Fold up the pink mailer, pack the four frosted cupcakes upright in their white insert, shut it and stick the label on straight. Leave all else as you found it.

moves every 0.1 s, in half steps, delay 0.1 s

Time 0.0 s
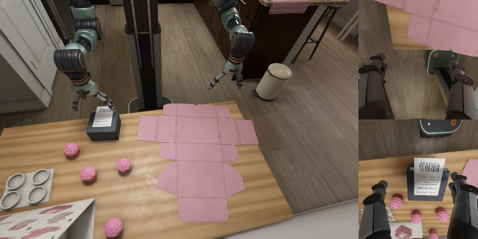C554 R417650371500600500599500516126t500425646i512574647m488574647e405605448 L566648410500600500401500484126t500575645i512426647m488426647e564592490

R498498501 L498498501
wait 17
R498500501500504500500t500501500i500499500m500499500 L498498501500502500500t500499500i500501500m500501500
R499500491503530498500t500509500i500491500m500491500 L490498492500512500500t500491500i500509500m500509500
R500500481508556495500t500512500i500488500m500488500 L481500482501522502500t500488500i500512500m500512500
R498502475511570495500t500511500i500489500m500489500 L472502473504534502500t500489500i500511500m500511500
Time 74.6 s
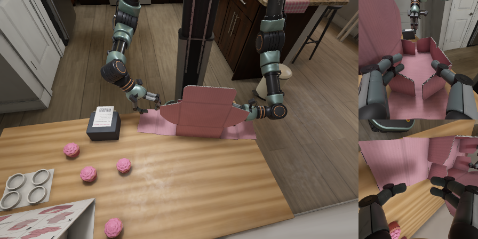C554 R475657376546588492589454497044t500469630i512530631m488530631e447601460 L560657375402517507509510599058t500536645i512460646m488463646e607600434

R448518512516498557500
R460536505510498537500
R475556498
R484564494
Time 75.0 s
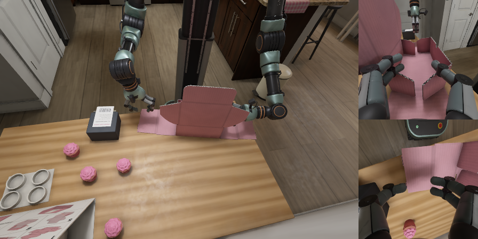C554 R466665378521598499598479496044t500469630i512530631m488530631e453603457 L560657375402517507509510599058t500536645i512460646m488463646e607600434

R490562495
R495552496
R498540497
R501530497
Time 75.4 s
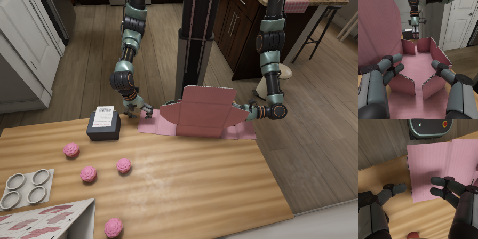C554 R464675378521598499598479496044t500469630i512530631m488530631e454603456 L560657375402517507509510599058t500536645i512460646m488463646e607600434

R502522499
R502518499
R499516498
hold
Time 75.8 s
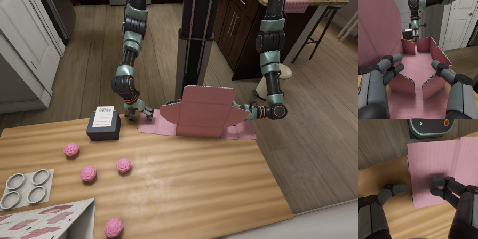C554 R464679377520598499598480496043t500470629i512530631m488530631e456604455 L560657375402517507509510599058t500536645i512460646m488462646e607600434

R502508499t500498501
hold
hold
R509504499 L500522507i500499501
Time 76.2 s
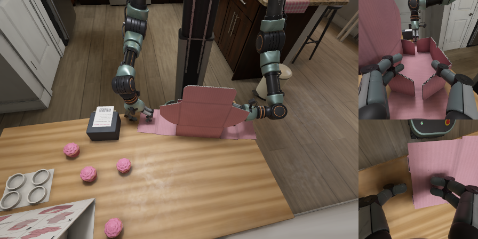C554 R464680377520598499598480496043t500470628i512530631m488530631e456604455 L560657375402517507509510599058t500536645i512460646m488462646e607600434

R514504500t500497502 L500520507504500499500t500507501i500498501m500495501
R519504500 Lt500509501i500497500m500494501
R519504500 L500518507504500499500i500497500
R517504501 L500518507502500499500t500510501m500494501
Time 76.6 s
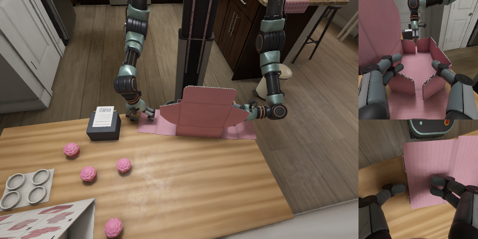C554 R466679377520598499598480496045t500468629i512530631m488530631e458604455 L560657375402517507509510599061t500537645i512458647m488461646e607600434

R514504500t500500502 L500516507t500511500m500493500
R510504501 Lt500511500m500493500
Rt500501502 Lt500512500
R506500501t500502501 Lt500511500m500496500
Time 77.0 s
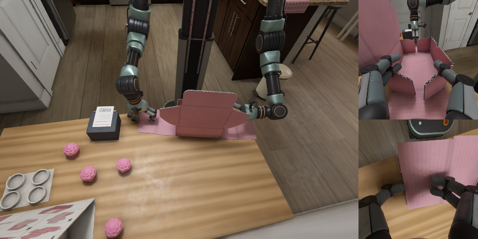C554 R468679377520598499598480496046t500466630i512530631m488530631e459605455 L560657375402517507509511599070t500542645i512456647m488455647e607600434

R507496500t500503501 Lt500510500
R507488500 Lt500509500
R508478502t500504500 Lt500509500
R510470501t500506499 L502520511
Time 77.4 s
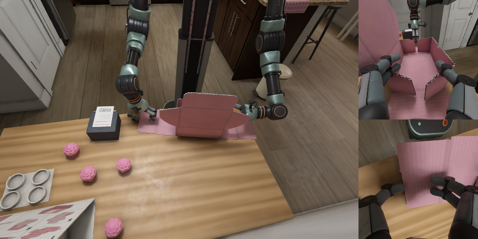C554 R468677377520598499598480496048t500465632i512530631m488530631e459605455 L560657375402517507509511599074t500546646i512456647m488454647e607600434

R514464500t500506498 Lm500499500
R519464500t500507497 Lt500499500i500502500m500502500
R524466501t500508497 Lt500491500i500507500m500507500
R529468500t500508497 Lt500485498i500511499m500512499
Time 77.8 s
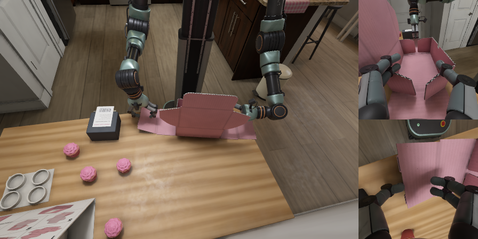C554 R470669377520598499598480496047t500466631i512530631m488530631e459605456 L560657375402517507509511599068t500542646i512458647m488457646e607600434

R533468500t500508497 Li500509499
R538472499t500509497 Lt500499500i500502500m500502500
R538476499 Lt500506501i500497500m500498501
R523482499501500494500 Lt500508502i500495501m500496501
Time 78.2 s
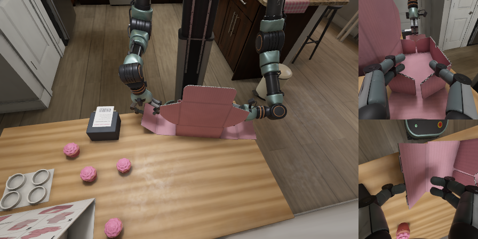C554 R475662377520598499598480496043t500470627i512530631m488530631e463605457 L560657375402517507509512599052t500532644i512464646m488463646e607601434

R503488501501500490500t500505500 Lt500509501i500495500m500496500
R475502502501500490500t500503501 Lt500509501i500496500m500496500
R453518502501500490500t500496502 Li500496500m500495500
R449538502501500490500t500495502 Lt500508500
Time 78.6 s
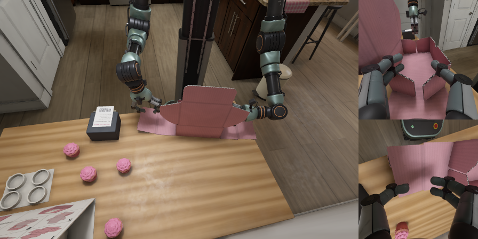C554 R471663377526597499597474496038t500474628i512530631m488530631e456604457 L560657375402517507509511599058t500536645i512459647m488462646e607601434

R457552500499500491500t500495501
R469566501499500491500
R483566499499500491500 Lt500507501i500499500m500496501
R502542499500500493500t500499500
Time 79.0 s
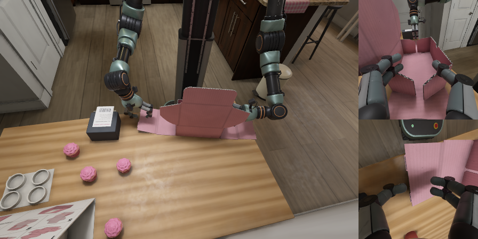C554 R465674377532595499595468496043t500470629i512530631m488530631e451602456 L560657375402517507509511599062t500538645i512458647m488461646e607600434

R516512499498500494500
R514500500 Lm500497500
Li500499500
hold
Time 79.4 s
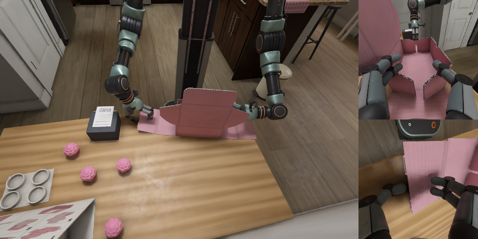C554 R466677377535594498594465496044t500469629i512530631m488530631e451603454 L560657375402517507509511599064t500539645i512457647m488459647e607600434

hold
R510498501501500497500
R518494498501500494500
R521492499500500493500
R519492497
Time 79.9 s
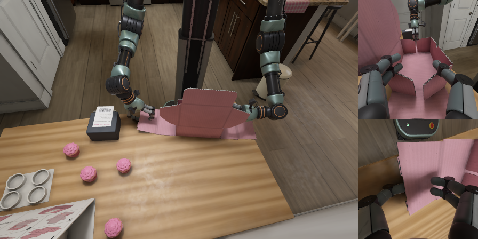C554 R469676377538592499592462496044t500469629i512530631m488530631e452603454 L560657375402517507509511599064t500539645i512457647m488459647e607600434

R519492500499500496500
R519490500501500494500
R516482502501500490500
R514472500500500486500
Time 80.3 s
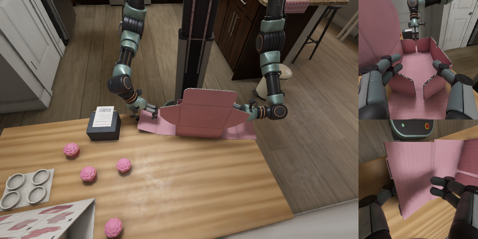C554 R473675377541591499591459496044t500469629i512530631m488530631e453603455 L560657375402517507509511599064t500539646i512457647m488459647e607600434

R513468501499500484500
R514464503500500481500
R514462503499500479500
R516458502500500478500
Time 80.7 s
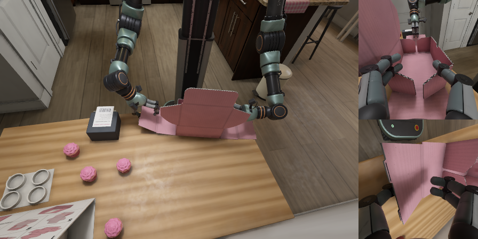C554 R476667377552585498585447497044t500469629i512530631m488530631e450602456 L560657375402517507509511599064t500539646i512457647m488459647e607600434

R520452501501500476500
R524446501499500472500
R530444502497500471500t500501500
R535442503500500471500
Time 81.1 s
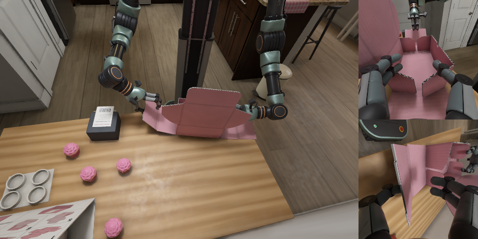C554 R482655378569572497572431497044t500468629i512530631m488530631e444600458 L560657375402517507509511599064t500539646i512457647m488459647e607600434

R543442503500500471500
R549442502499500469500
R555450500499500469500
R561454498499500472500
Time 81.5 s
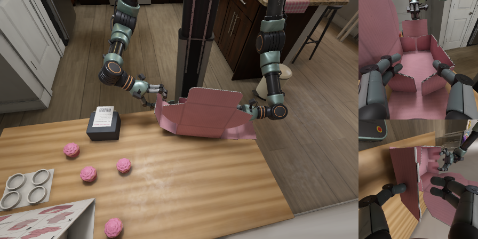C554 R492642378583555497555417498044t500469629i512530631m488530631e445600459 L560657375402517507509511599064t500539646i512457647m488459647e607600434

R567462497500500474500t500501500
R572468496499500477500
R569478496500500478500t500501500
R564488496500500478500
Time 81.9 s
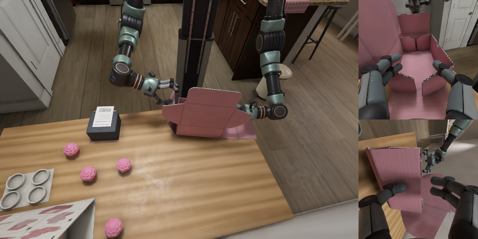C554 R505636378591542496542409498044t500469629i512530631m488530631e451603459 L560657375402517507509511599065t500539646i512457647m488458647e607600434

R561498498500500478500
R552508499500500481500
R521524499499500484500
R487538499498500489500
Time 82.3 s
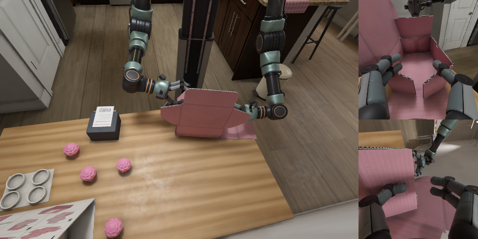C554 R517635377596528496528404499043t500470629i512530631m488530631e462605457 L560657375402517507509511599065t500539646i512457647m488458647e607600434

R467546500499500496500
R461550502t500499501
R465550501t500498501
R475550502
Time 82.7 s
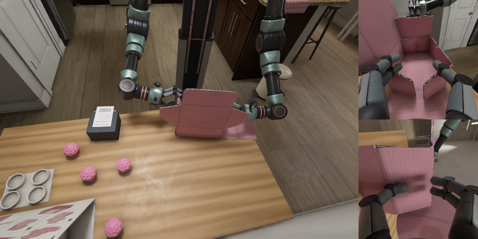C554 R509647377597524496524403499042t500471629i512530631m488530631e458604453 L560657375402517507509511599065t500539646i512457647m488458647e607600434

R487546499t500498501
R500540500502500506500t500498501
R509524499500500519500
R510512501501500531500t500498500
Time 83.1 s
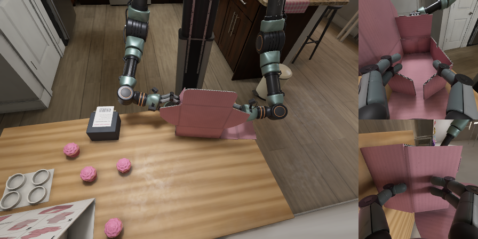C554 R507655377596527497527404499044t500469630i512530631m488530631e459604450 L560657375402517507509511599065t500539646i512457647m488458647e607600434

R512506500500500536500
R512504500501500538500
R511506498502500537500i500499500m500499500
R512510500502500537500t500503499i500497499m500497499
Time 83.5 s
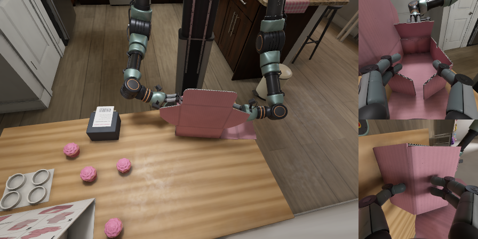C554 R509657377584554497554416498045t500468630i512530630m488530630e463605456 L560657375402517507509511599065t500539646i512457647m488458647e607600434

R509514499502500537500t500506499i500495499m500495499
R509516499501500535500i500494499m500494499
R506512498501500523500t500501500i500498500m500497500
Rt500501500i500497500m500497500
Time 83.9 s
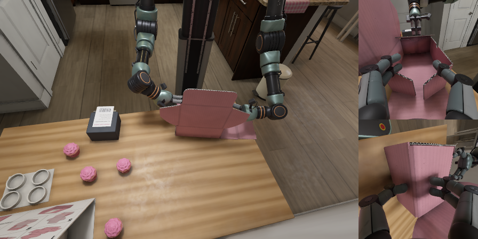C554 R510659377570572497571430497038t500472628i512527630m488527630e470606457 L560657375402517507509511599065t500539646i512457647m488458647e607600434

Ri500498500m500498500
Rt500500501i500499500m500499500
R503504501t500499501
R503506501t500498501i500500501m500500501
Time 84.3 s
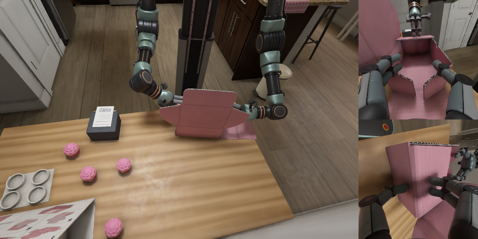C554 R510659377569572497572431497038t500472628i512527630m488527630e470606457 L560657375402517507509511599065t500539646i512457647m488458647e607600434

R504514499500500507500
R506524498500500514500 L501516509504498499500
R507526500500500514500t500499501i500503501m500503501
R506526501502500511500 L502516511
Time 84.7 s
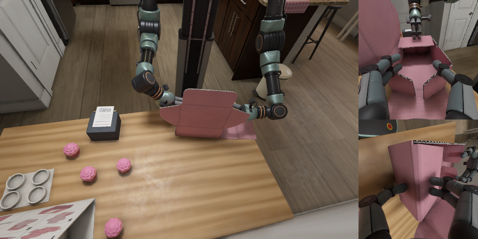C554 R511663377564577497577436498041t500469629i512528630m488528630e473606457 L560657375402517507509511599065t500539646i512457647m488458647e607601434

R503524501503500508500i500503500m500503500 L499516510506500498500
R503520501502500506500
R503514501
L501516509
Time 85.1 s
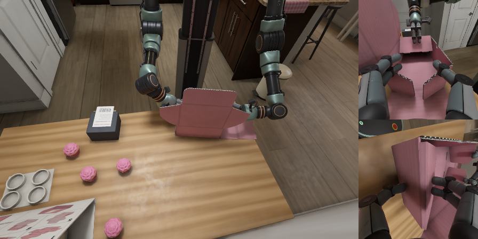C554 R511666377561580498580439497045t500469630i512531630m488531630e475606456 L560657375402517507509510599065t500539646i512457647m488458647e607601435

hold
Ri500499501
Rt500504499i500498500m500498500
R497508499t500510496i500493498m500493498
R493514500t500512496i500491498m500491498 L500516507503500501500
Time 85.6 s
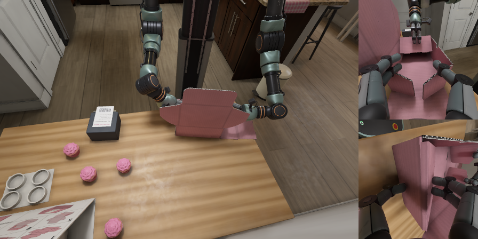C554 R511667377560580498580440497045t500469630i512532631m488532630e475606456 L560657375402517507509510599065t500539646i512457647m488458647e607601435

R493516500499500503500t500508497i500494498m500494498
R496514501499500506500t500506499i500495499m500495499 L500514507502498499500
R497512499500500507500t500504500i500495499m500495499
R496512501501500509500t500503501i500495499
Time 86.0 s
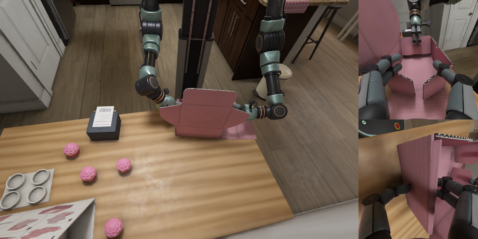C554 R509670377559581497581441497030t500478626i512526629m488526629e475606456 L560657375402517507509511599065t500539646i512457647m488458647e607601435

R496512501500500512500t500504500i500494499m500494499
R496512501502500513500t500505499i500494499m500494499
R496510501500500512500t500506498i500494499m500494499
R497508502500500512500t500506498i500493499m500493499
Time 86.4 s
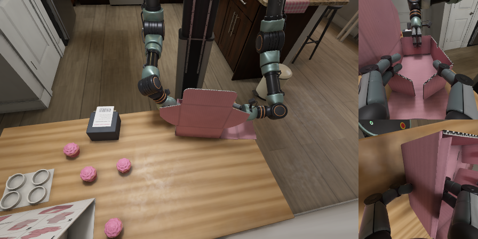C554 R508672377551586498586449497022t500483626i512522628m488522628e478606456 L560657375402517507508511599065t500540646i512457647m488458647e607601435

R498508501500500512500t500506499i500493499m500492499
R498510501502500511500t500506498i500492498m500492498
R499516498501500509500t500507498i500492498m500492498
R498524494502500506500t500507498i500492498m500492498
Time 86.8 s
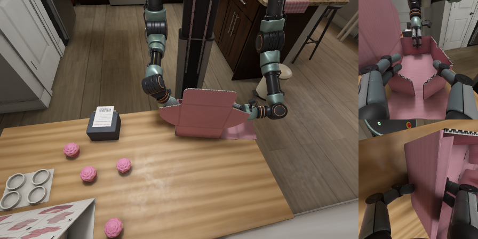C554 R508672377545589498589455497017t500485626i512520628m488520628e481606456 L560657375402517507509511599065t500540646i512457647m488458647e607601435

R501524494i500491498m500491498
R502522496501500502500t500505501i500491497m500491497
R503522498t500505502i500491497m500491497
R504524499i500491497m500491497
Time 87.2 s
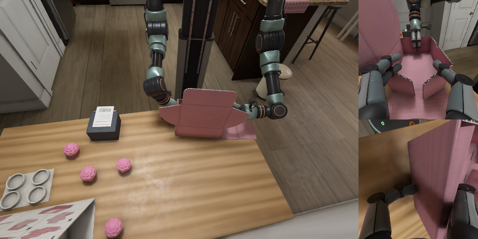C554 R507675376542591498591458496010t500489622i512516628m488516628e481606455 L560657375402517507509511599065t500539646i512457647m488457647e607601435

R504526499t500507501 L502514506503500501500
R504530499t500507501
R504534499t500506501
R504536499
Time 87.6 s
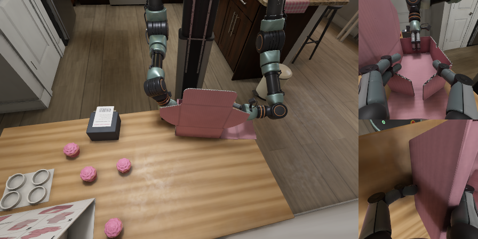C554 R507676376541591498591459497007t500490621i512515627m488515627e481605454 L560657376402517507509511599066t500539646i512457647m488456647e607600434

R506538501
R506540501 L499516503
hold
hold
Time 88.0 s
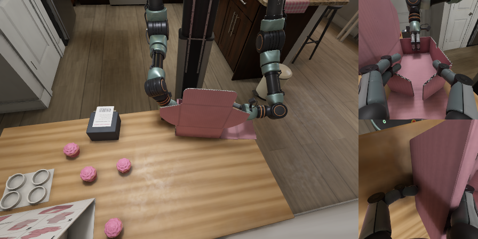C554 R507677376540591497591460497007t500491620i512515627m488515627e482605454 L560657376402517507509511599066t500539646i512457647m488456647e607600434

hold
R506538501
hold
hold
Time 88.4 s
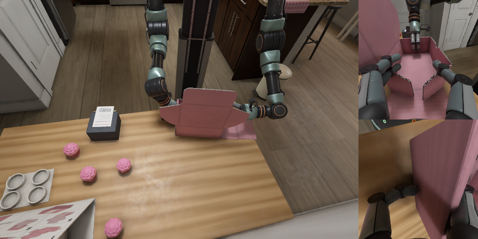C554 R507677376540592497592460497007t500491619i512515627m488515628e482605454 L560657376402517507509511599066t500539646i512457647m488456647e607600434

hold
hold
hold
hold
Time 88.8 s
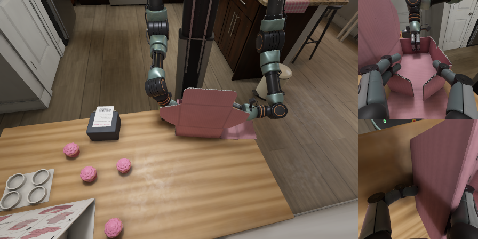C554 R507677376540592497592460497007t500491619i512515627m488515628e482606454 L560657376402517507509511599066t500539646i512457647m488456647e607600434

Rt500503502i500495498m500495498
Rt500501501i500499500m500499500
Rt500499500i500501500m500501500
Rt500498501i500502500m500502500
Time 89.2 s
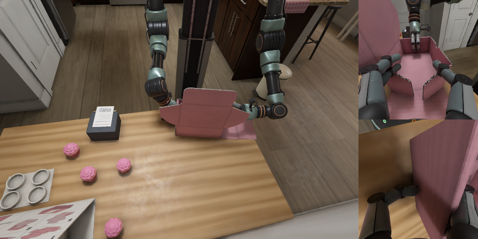C554 R507677376540591497591460497008t500491618i512516628m488516628e482606454 L560657376402517507509510599066t500539646i512457647m488456647e607600434

R502530503i500501500m500501500
R502514503
R501494504
R501472502i500498500
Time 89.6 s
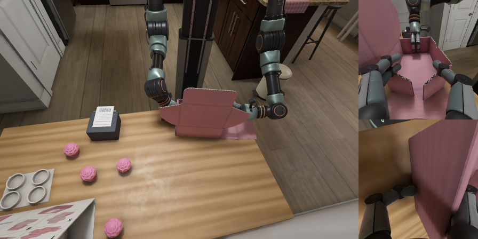C554 R508677376542591497591458497012t500489619i512519628m488518628e482606454 L560657375402517507509510599066t500539646i512457647m488456647e607601434

R503454501502500496500m500499500 L500514507
R501444502t500499502
R501442502499498496500t500498502
R500434500499500491500t500498503
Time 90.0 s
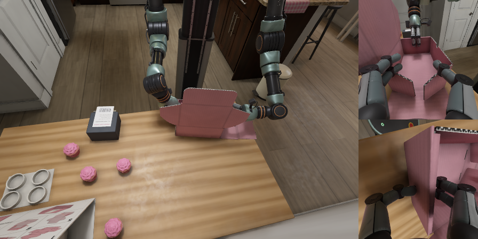C554 R508669376543590499590457496011t500488620i512517628m488517628e482606456 L560657375402517507509511599065t500540646i512457647m488458647e607601435

R500434500502504484500t500499502
R501444504507512474500t500500501
R503462508517524467500t500499501i500501501m500501501
R506480513530540469500t500496503i500502502m500502502
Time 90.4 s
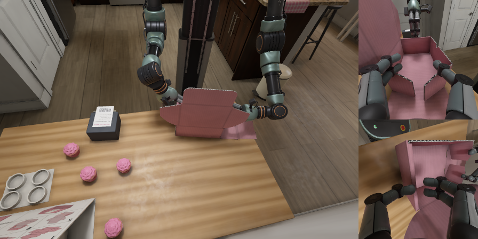C554 R508656377553585498585447492013t500486623i512517628m488517628e478606457 L560657375402517507509511599065t500540646i512457647m488458647e607601435

R511494517541552475500t500495505
R513500520546554482500t500495505i500502502m500502502
R513500520548554483500t500496503
R514502522549552484500t500497502
